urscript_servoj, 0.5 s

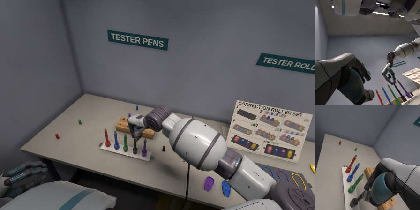R joints 86 63 -73 128 69 -52 15, 574 -120 991, 2 8 -100, 62 78 7, 0, tips 20 44 153, 24 68 155, 9 55 79. L joints -36 9 16 137 147 -50 -123, 292 177 966, 78 -57 -26, -21 15 -97, 30, tips 22 -33 154, 30 -83 155, 6 -84 154. Torso joints 487. Base. Camera 74 -304 1598, 79 13 -60, 23 -97 8
servoj([1.5002, 1.0909, -1.2678, 2.2385, 1.2009, -0.9081, 0.2652]) # right
rq_move(255) # right
set_thumb([0.020, 0.044, 0.153]) # right
set_index([0.024, 0.068, 0.155]) # right
set_middle([0.009, 0.055, 0.079]) # right
servoj([-0.6196, 0.1597, 0.2785, 2.3953, 2.5620, -0.8654, -2.1461]) # left
rq_move(191) # left
set_thumb([0.022, -0.033, 0.154]) # left
set_index([0.030, -0.083, 0.155]) # left
set_middle([0.006, -0.084, 0.154]) # left
set_torso([0.487])
set_base([0.000, 0.000, 0.0000])

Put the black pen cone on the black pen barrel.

servoj([1.4048, 0.9523, -1.2134, 2.3956, 0.6061, -1.4631, 1.2401]) # right
set_thumb([0.022, 0.051, 0.151]) # right
set_index([0.025, 0.061, 0.153]) # right
servoj([-0.6184, 0.1603, 0.2786, 2.3953, 2.5619, -0.8639, -2.1451]) # left
set_index([0.030, -0.083, 0.154]) # left
set_middle([0.006, -0.083, 0.154]) # left
set_base([0.000, 0.000, -0.0002])
